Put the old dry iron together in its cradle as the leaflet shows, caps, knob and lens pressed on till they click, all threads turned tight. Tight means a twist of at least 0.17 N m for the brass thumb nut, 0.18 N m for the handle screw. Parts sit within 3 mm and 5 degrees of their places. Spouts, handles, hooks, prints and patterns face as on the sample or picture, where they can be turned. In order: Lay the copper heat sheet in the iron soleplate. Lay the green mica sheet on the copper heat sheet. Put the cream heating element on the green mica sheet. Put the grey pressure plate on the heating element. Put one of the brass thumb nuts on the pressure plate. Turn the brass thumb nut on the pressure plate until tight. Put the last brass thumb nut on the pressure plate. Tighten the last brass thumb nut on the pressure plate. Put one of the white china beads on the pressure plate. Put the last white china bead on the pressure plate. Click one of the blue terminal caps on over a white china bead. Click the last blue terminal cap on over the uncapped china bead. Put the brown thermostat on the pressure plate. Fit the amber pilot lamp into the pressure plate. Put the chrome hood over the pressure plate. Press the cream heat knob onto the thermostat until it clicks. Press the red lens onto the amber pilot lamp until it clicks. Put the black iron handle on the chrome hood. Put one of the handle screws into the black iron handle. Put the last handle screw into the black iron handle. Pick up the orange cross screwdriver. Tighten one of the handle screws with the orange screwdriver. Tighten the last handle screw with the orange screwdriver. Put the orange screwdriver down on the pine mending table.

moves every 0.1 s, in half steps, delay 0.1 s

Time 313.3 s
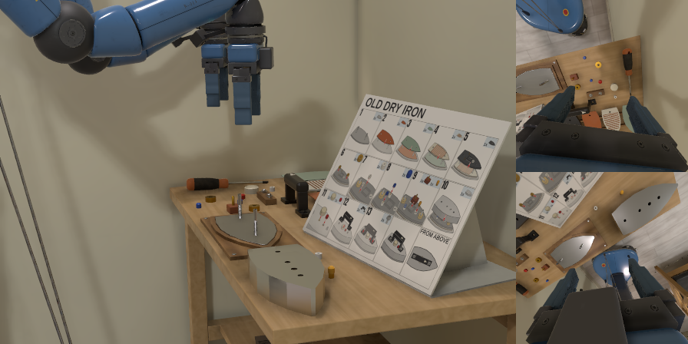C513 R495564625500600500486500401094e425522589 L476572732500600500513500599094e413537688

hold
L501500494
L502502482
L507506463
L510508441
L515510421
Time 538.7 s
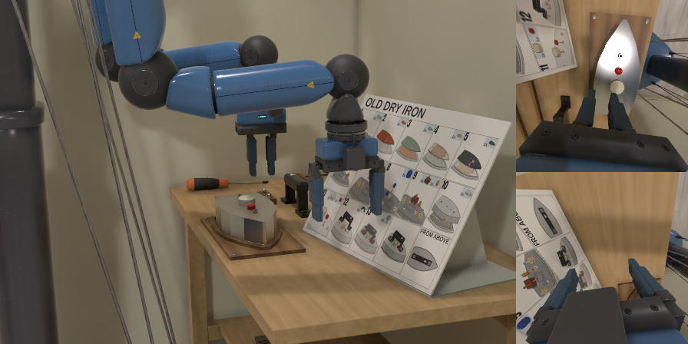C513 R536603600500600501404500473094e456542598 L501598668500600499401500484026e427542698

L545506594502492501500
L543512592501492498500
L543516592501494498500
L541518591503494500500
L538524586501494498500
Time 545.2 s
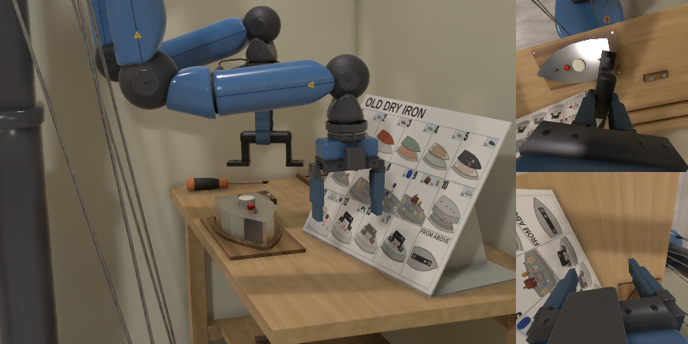C513 R536603600500600501404500473094e456542598 L501584677500600500518500598027e426542700

L487488478500538500500
L487490478500538500500
L485494476500538500500
L485496476499538502500
L485496476499538502500
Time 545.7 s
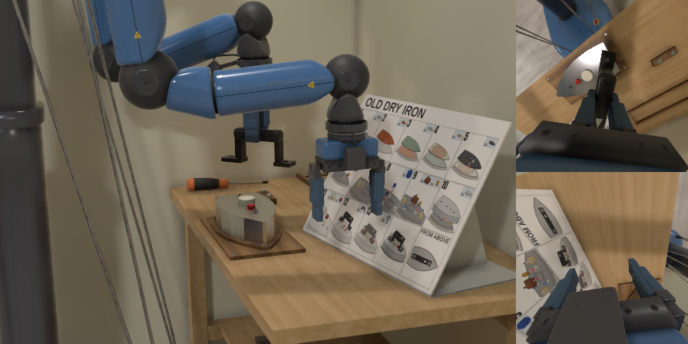C513 R536603600500600501404500473094e456542598 L498582671500600500553500585027e425542700

L486500475500538500500
L488504476500538500500
L488510479500538500500
L489516482498538499500
L490520483498538499500
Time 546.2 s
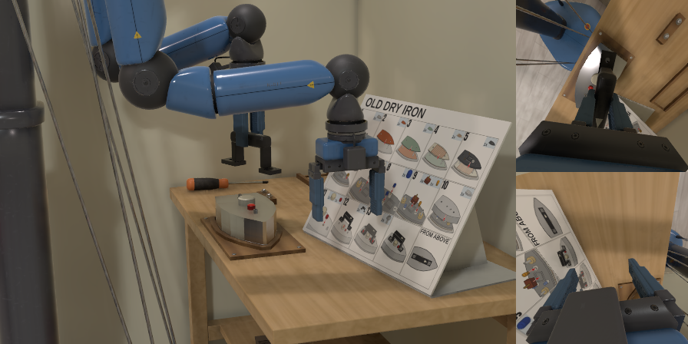C513 R536603600500600501404500473094e456542598 L494584665500600500580500560027e425542699

L492522487500538500500
L494530491500538500500
L495538494500536500500
L496538495500524500500
L498532499500510500500
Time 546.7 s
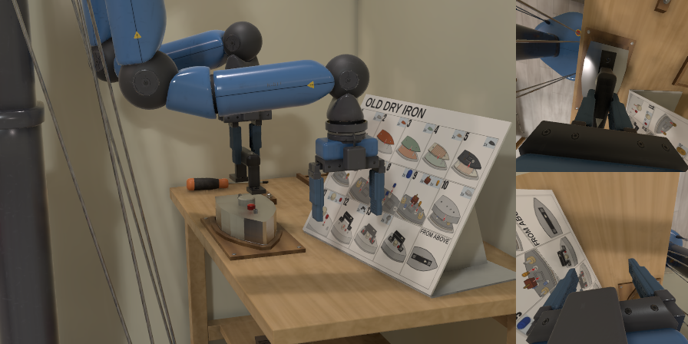C513 R536603600500600501404500473094e456542598 L492592662500600500596500529027e423542700

L500518500
hold
hold
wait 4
L500504500
L498508499
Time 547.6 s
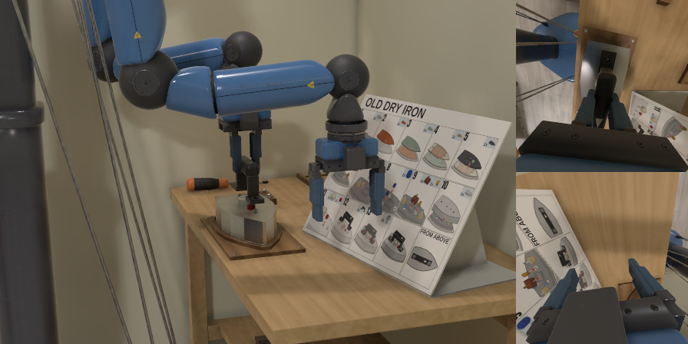C513 R536603600500600501404500473094e456542598 L492596662500600500596500527027e423542700

L498510499
L500512500
L500512500
L500508500
L500506500
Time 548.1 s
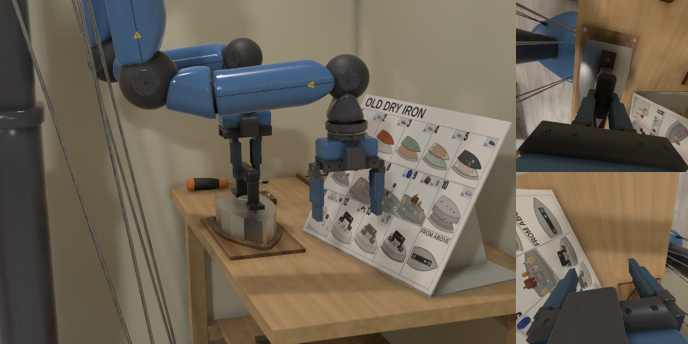C513 R536603600500600501404500473094e456542598 L492599661500600500596500527027e422542700

L500506500
hold
hold
hold
L500502500
L500504500
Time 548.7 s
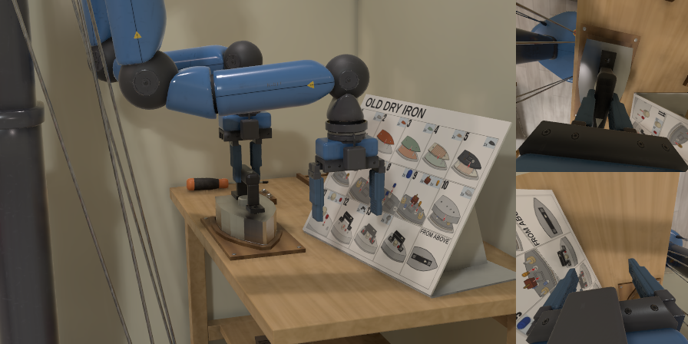C513 R536603600500600501404500473094e456542598 L492600661500600500596500527027e422542700

L500504500
L500504500
L498504499
hold
hold
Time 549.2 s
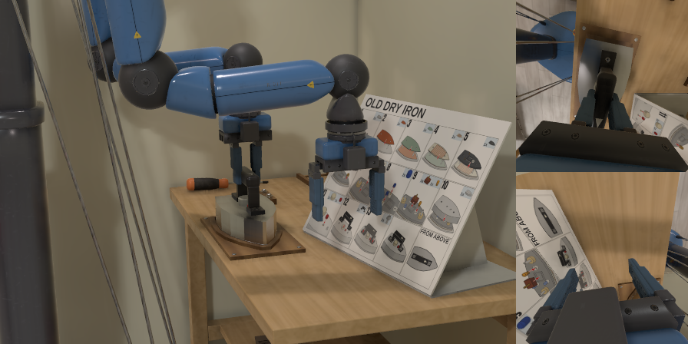C513 R536603600500600501404500473094e456542598 L493601661500600500596500527027e423542700

L498502499499500502512
hold
hold
L500502500500500500500
hold
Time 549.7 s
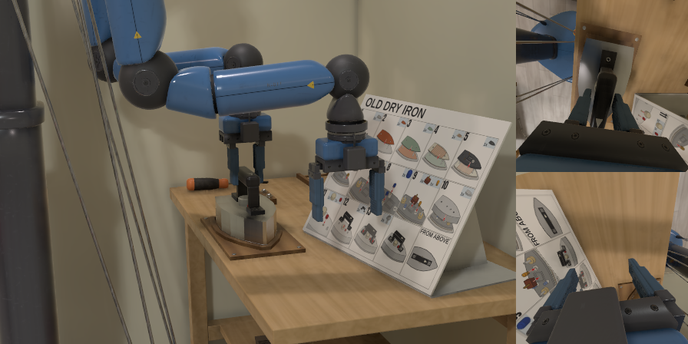C513 R536603600500600501404500473094e456542598 L492601661500600500596500527039e423542700

L499500502
hold
hold
hold
L500488500
L500472500
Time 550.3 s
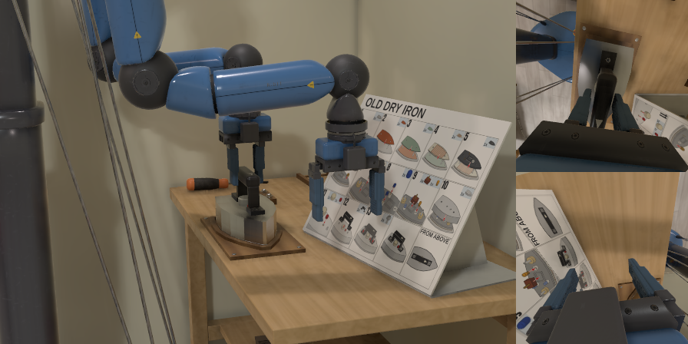C513 R536603600500600501404500473094e456542598 L492601661500600500596500527039e422542700

L501456506
L501450516
L504466545
L506488575500498500500
L509508592500496500500
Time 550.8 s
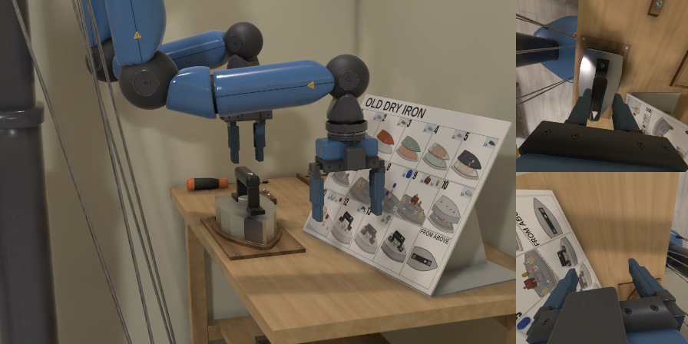C513 R536603600500600501404500473094e456542598 L493591669500600500596500527039e421542701

L507522598500496500490
L508530599
L508534596503498500500
L509534594503496500500
L509534597
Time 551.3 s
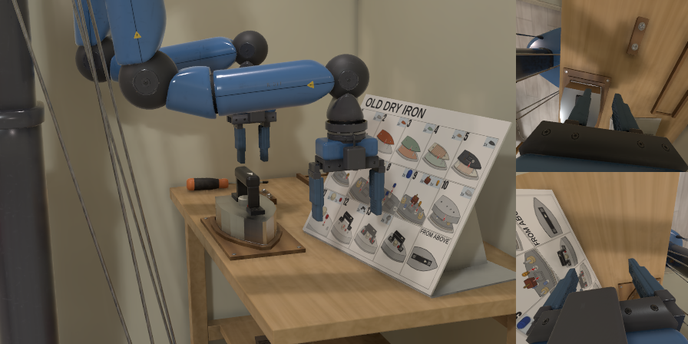C513 R536603600500600501404500473094e456542598 L495598695500600499595500530034e416542702

L509536597501496498500
L511536596501496498500
L511538596503496500500
L510540593
L510542583502498501500
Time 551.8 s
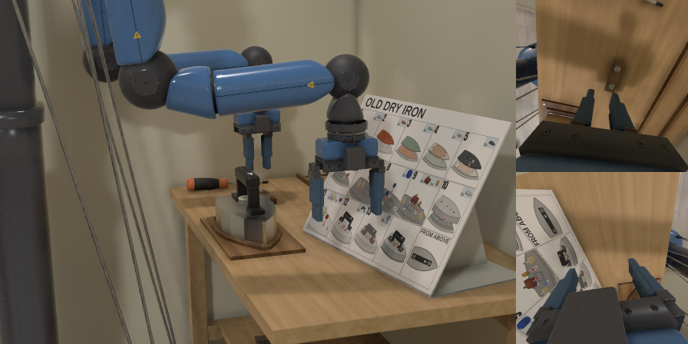C513 R536603600500600501404500473094e456542598 L498610724500600500594500534029e422542702

L510542567500498500500
L508536536
L506528509
L502514497503500500500
hold
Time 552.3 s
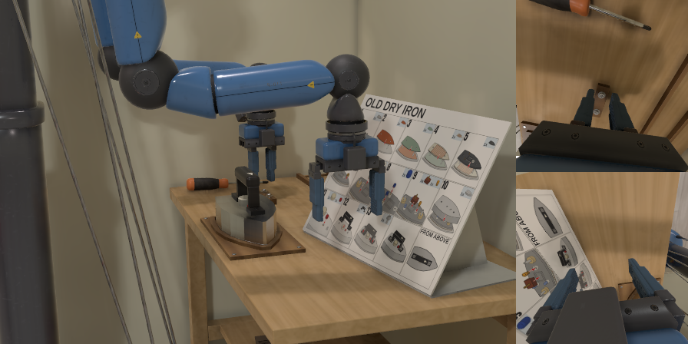C513 R536603600500600501404500473094e456542598 L500618733500600500594500534029e427542705

L500500500
hold
hold
hold
hold
L500504500
